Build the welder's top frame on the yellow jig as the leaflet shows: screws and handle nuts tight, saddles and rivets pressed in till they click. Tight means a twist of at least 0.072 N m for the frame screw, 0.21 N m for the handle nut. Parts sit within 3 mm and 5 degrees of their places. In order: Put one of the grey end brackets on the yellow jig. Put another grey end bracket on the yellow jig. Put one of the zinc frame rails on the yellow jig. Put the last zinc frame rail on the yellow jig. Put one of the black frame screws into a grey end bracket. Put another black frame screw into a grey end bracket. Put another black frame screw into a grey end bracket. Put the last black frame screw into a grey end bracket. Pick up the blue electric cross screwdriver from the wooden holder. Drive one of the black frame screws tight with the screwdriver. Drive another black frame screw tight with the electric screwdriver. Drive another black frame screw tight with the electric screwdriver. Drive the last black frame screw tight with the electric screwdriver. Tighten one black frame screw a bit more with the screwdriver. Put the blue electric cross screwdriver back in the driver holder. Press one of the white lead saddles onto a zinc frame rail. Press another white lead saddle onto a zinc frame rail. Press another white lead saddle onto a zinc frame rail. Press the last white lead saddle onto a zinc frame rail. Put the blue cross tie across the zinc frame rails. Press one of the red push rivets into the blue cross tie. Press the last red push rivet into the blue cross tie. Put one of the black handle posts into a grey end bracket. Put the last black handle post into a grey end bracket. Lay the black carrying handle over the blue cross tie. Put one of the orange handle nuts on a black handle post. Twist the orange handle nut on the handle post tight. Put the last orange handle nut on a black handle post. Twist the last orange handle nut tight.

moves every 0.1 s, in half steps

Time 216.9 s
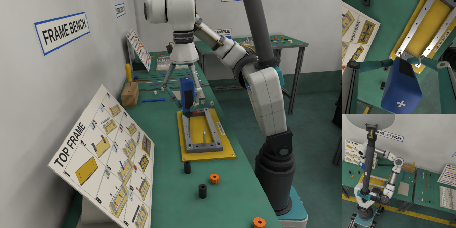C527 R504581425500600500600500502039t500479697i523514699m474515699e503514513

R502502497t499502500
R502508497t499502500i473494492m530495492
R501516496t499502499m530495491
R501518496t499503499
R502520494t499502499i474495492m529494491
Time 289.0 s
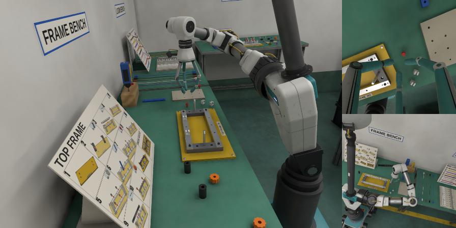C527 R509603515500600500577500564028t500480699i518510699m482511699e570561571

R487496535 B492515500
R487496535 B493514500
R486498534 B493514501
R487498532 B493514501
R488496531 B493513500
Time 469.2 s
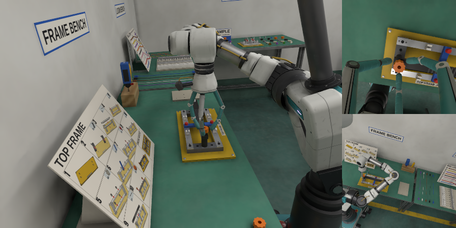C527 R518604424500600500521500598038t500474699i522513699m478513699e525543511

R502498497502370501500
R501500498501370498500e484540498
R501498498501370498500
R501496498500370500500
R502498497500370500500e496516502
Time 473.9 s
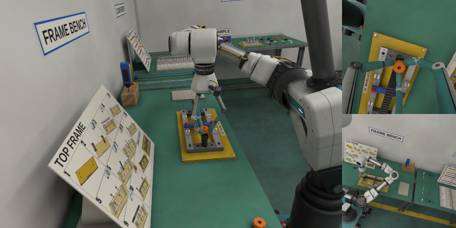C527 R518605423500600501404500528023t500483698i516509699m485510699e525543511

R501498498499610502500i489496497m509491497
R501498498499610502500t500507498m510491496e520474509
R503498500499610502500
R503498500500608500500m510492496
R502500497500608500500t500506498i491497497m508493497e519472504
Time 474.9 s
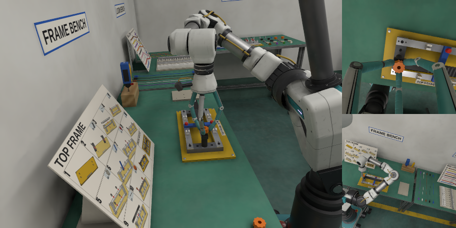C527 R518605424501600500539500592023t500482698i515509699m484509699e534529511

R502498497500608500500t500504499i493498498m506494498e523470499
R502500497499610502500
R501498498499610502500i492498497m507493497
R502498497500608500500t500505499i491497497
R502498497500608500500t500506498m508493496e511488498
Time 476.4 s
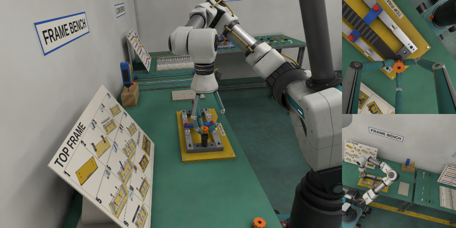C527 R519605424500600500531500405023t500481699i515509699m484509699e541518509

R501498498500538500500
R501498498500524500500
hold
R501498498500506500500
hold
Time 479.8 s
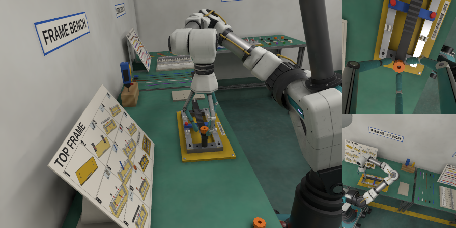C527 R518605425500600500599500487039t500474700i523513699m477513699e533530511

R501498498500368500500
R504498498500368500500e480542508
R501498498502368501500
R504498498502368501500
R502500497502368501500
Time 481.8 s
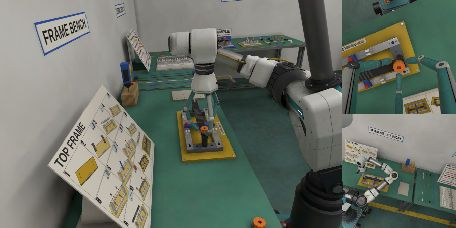C527 R519604424499600500431500428039t500474700i523513699m477513699e521551510

R501498498500416500500
R501498498500450500500
hold
hold
hold
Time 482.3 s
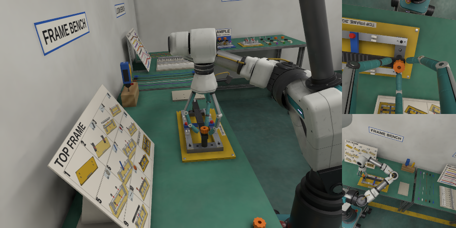C527 R519604424500600500464500407039t500474700i523513699m477513699e520554509

hold
Rt500506500i495498500m504498500
Rt500511500i491495500m509495500
Rt500511500i490495500m510494500
Rt500505500i496498500m504498500
Rt500503499i497498499m502499499
Rt500507497i492495497m507496497
Rt500511496i487492495m512493495
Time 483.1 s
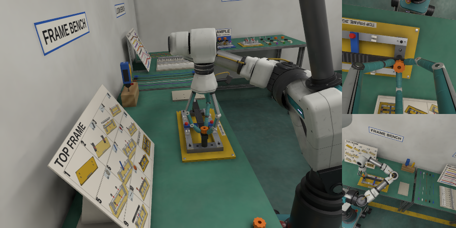C527 R519604424500600500464500407023t500483700i516509700m484509699e520554509

hold
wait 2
R502500497502512501500
R502500497502528501500
R502500497500542500500
R502500497500552500500
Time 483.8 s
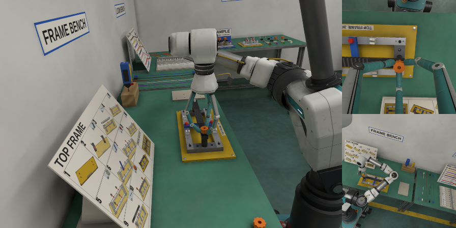C527 R519605424499600500455500411022t500483699i516509699m485509699e520553509

R501500498500572500500e514484512
R501500498500590500500
R501500498499604502500
R501500498499608502500e518476513
R501500498500608500500
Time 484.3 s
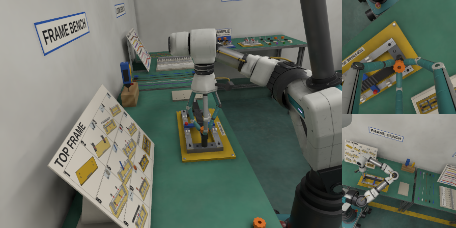C527 R519605423500600500407500462022t500483699i516509699m485509699e523548511

R502500497500608500500e517472510
R500500497500608500500m509493497
R500498497500610500500
R501498498500610500500e520472509
R501500498502610501500
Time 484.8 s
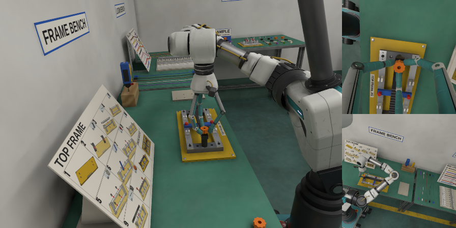C527 R518605423500600500410500544022t500483699i516509699m485509699e526542511

R501500498502608501500
R501500498502608501500e518474506
R501498498499608502500
R501500498499610502500
R503498500499610502500e522472503
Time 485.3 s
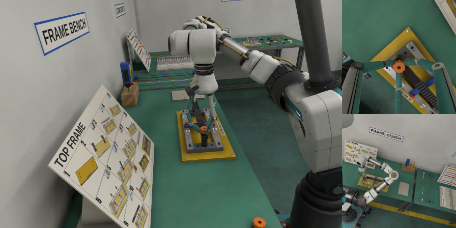C527 R518605424500600500473500596022t500483699i515509699m485509699e530535512

R503498500500610500500
R503498500500608500500e523468502
R501500498500608500500
R501498498500608500500
R503498500500610500500e523470499
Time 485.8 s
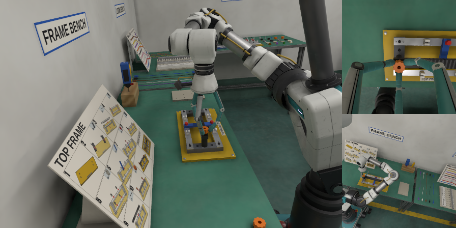C527 R518605424500600500546500589022t500483699i516509699m485509699e535527511

R501498498500610500500i489491496
R501498498502608501500
R501498498502608501500
R501498498500608500500e512490501
R503498500500610500500e505500503
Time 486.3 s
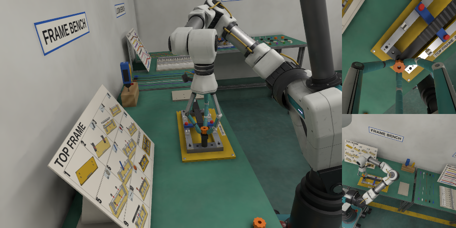C527 R518605425500600500599500517022t500483699i516509699m485509699e539521509

R503498500500610500500e498508506
R503498500500610500500
R504498498500608500500e500504503
R503498500500608500500
R501498498500608500500e497508505
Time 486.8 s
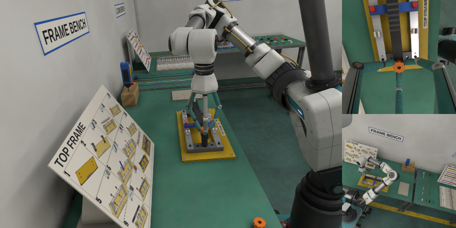C527 R519605425500600500583500444022t500483699i516508699m485509699e540520510

R501498498502610501500
R502500497500606500500i488492495m509492497
R502498497500584500500
R502498497500560500500
R501498498500538500500
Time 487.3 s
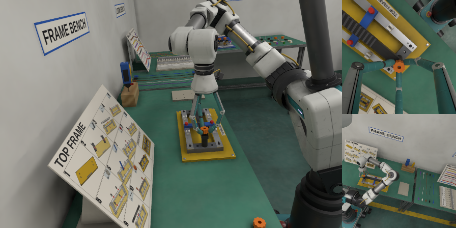C527 R519605424500600500518500402022t500483699i516509699m485509699e542517508

R501498498500524500500
R501498498500514500500
hold
hold
hold
Rt500508498i491494497m507495498
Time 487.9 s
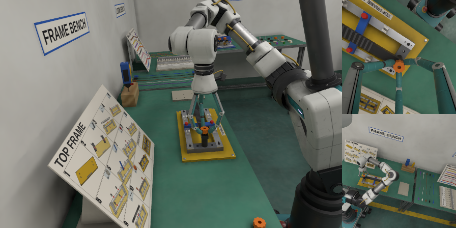C527 R519605424500600500507500400024t500482700i517509699m484509699e542516508

Rt500503499i497498499m502498499
Rt500499500i501500500m499500500
Rt500499500i501501500m499500500
Rt500498500i501501500m498501500
Rt500498500i502501500m498501500
Rt500494500i504503500m495503500
Rt500494500i504503500m495503500
Ri503502500
hold
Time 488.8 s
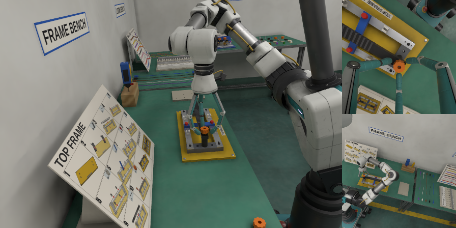C527 R519605424500600500507500400039t500474700i522513699m478513699e542516508

hold
hold
R502498497500486500500
R502498497500470500500
R501498498500454500500
R501498498500440500500
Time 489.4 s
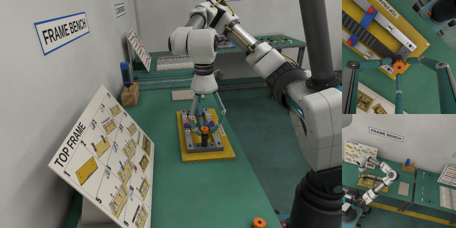C527 R519605424500600500526500403039t500474700i522513699m478513699e541518509

R501498498500414500500
R501498498502390501500
R502498497502376501500e474542513
R502498497500370500500
R504498498500368500500
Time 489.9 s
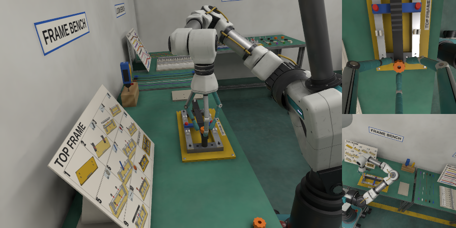C527 R519605425500600500591500458039t500474700i522513699m478513699e535526511

R501498498500368500500e476544510
R501498498500368500500
R502498497500368500500
R502498497500368500500e478542507
R501498498500368500500
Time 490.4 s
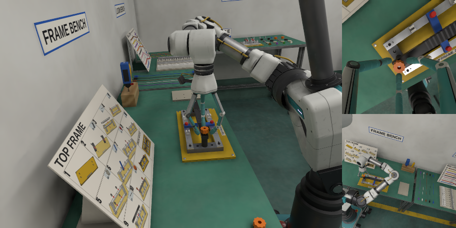C527 R518605425501600500583500555039t500474700i522513699m478513699e530535512

R504498498502368501500
R502500497502368501500e480540503
R500500497500368500500
R501498498500368500500
R504496498500366500500e484540501
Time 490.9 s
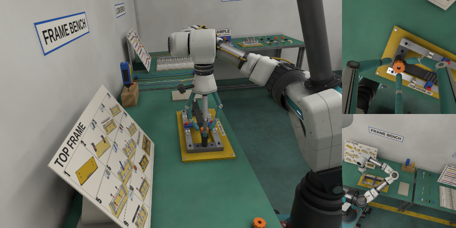C527 R517605424500600500497500600039t500474700i522513699m478513699e525544511

R504496498500366500500
R502498497502368501500
R501500498500368500500e484540498
R501500498500368500500
R501498498501368498500e498514503
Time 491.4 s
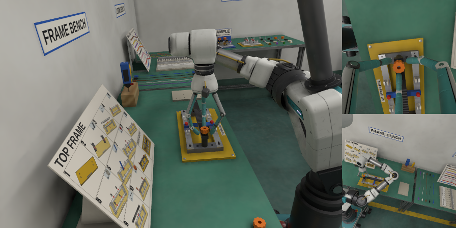C527 R518605423500600500418500558039t500474700i522513699m478513699e521552510

R501496498502368501500e500506503
R504496498502368501500e505496506
R502500497500368500500e503504507
R500498497501368498500
R502496497500368500500e491526499
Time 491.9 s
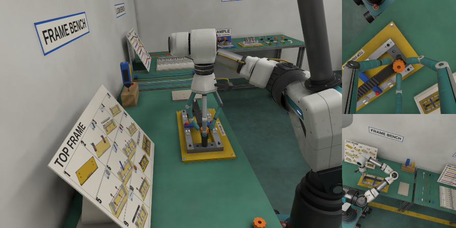C527 R519605423499600500413500451039t500474700i522513699m478513699e521552510

R502498497500370500500
R500500500500390500500
R501498498502416501500e494524498
R501498498502450501500
hold
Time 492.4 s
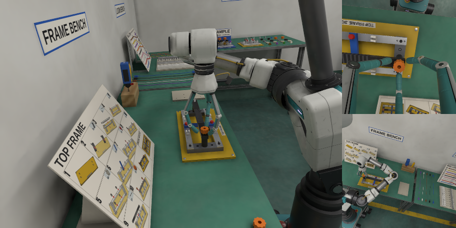C527 R519605424499600500463500407039t500474700i522513699m478513699e518557509

hold
hold
hold
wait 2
Rt500506500i495497500m505497500
Rt500512500i490494500m509495500
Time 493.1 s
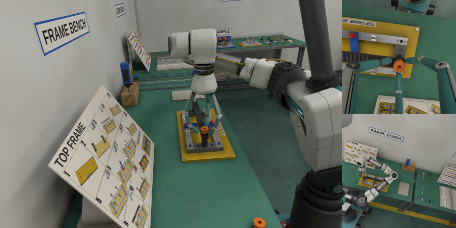C527 R519605424499600500464500407037t500475700i522512699m479512699e518557509

Rt500502500i498499500m502499500
Rt500505498i492496498m507496498
R502498497t500506497i491495496m507496497
Rt500505498i493496497m506496498
Rt500505499i492495497m506497498
hold
hold
Ri493496498
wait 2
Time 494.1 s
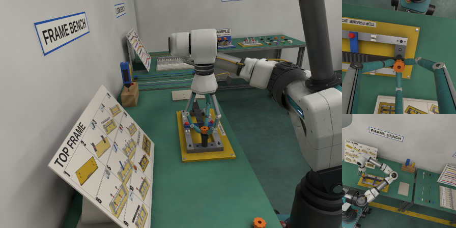C527 R519605424499600500464500407023t500482699i516509699m485508698e518557508

R502498497500512500500
R502500497500526500500
R502500497500542500500
R504500498500552500500
R504500498500572500500e511486513
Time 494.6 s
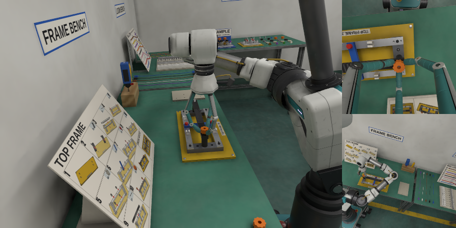C527 R519605424499600500440500420023t500482699i516509699m485509698e519556509

R504500498500590500500
R501498498500602500500t500506498i491496497m508495497
R501500498500608500500t500507498i489495497m510494497e517476514
R501498498500610500500t500508498
R502498497500610500500t500505499i492497498m506497499
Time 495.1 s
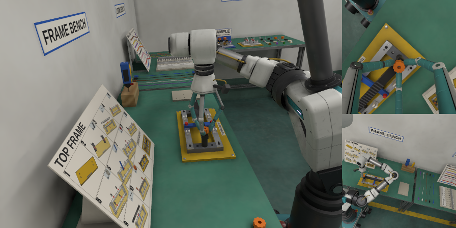C527 R519605423500600501401500486023t500483699i516509699m485509698e521550510

R502500497499608502500m506497498e518476513
R501500496499608502500t500504499m506496498
R501498498499608502500t500505499i492496498m507496498
R500500497500610500500i493496498e517476510
R501498498500610500500i492496498
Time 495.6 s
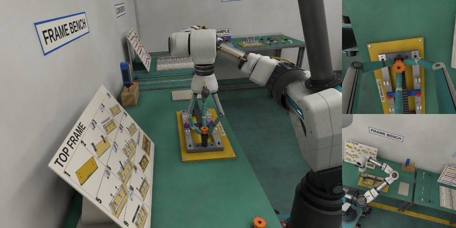C527 R518605424500600501424500565023t500482699i516509699m485509699e525544511

R502498497500610500500t500507498i491496497m508496497
R501500498500608500500i490495497m510495497e519474508
R500500497500608500500t500505499i493497498m507496498
R500498497499608502500i492496498
R500498497499610502500t500506498i491495497m508495497e521474505
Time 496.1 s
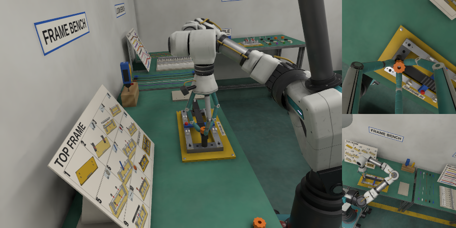C527 R518605424500600500497500600023t500483699i516510699m485509699e529537512

R501498498500610500500t500507497i490494496m510494496
R501498498500610500500i489494496m511494496
R501498498500608500500t500504499i493497498m507496498e522470501
R501498498502608501500
R501498498502608501500t500505499i492497498
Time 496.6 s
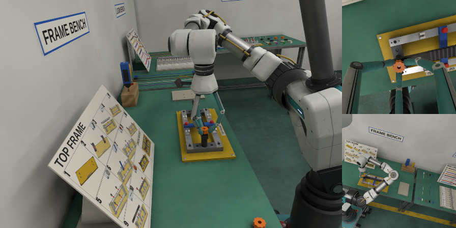C527 R518605425500600500573500569023t500482699i516509699m485509699e533530511

R501500498500610500500t500505499i493497498e523470499
R501498498500610500500
R504498498500610500500i492496497
R503498500500608500500t500506498i491495497m509495497
R503498500500608500500t500505499i492497498m506496498
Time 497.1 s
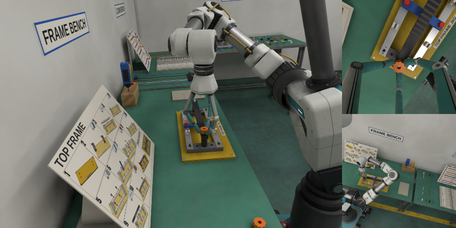C527 R518605425501600500600499491023t500482699i516509699m485509699e538522510

R503498500502608501500e512490501
R503498500502608501500i493497498m507496498e502502504
R501498498500610500500t500506498i492496497m509496497e499506504
R503498500500610500500t500505498i493496497m508496497
R504498498500610500500e500502503
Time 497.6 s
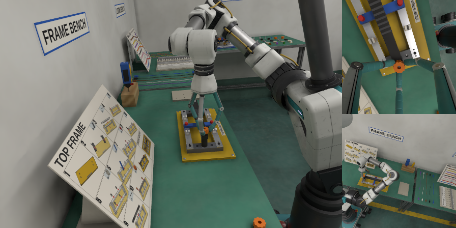C527 R519605425500600500560500420023t500482699i516510699m485509699e540520509

R504498498500604500500i492496497m508495497
R502498497500584500500t500506498i490495497m510494497
R501496498500560500500t500504499i493497498m507496498
R502496497502538501500
R501498498500524500500
